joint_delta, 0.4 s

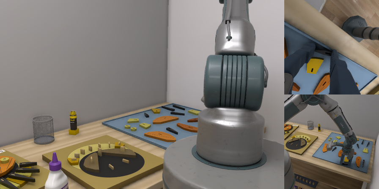R joints 43 49 98 5 42 -79, 432 -353 25, -7 14 -99, -53 83 16, 48. Torso joints 281. Base. Camera -499 519 472, 86 -46 -24, -47 -88 0

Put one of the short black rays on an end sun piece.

R497496502494502509491 B500500500
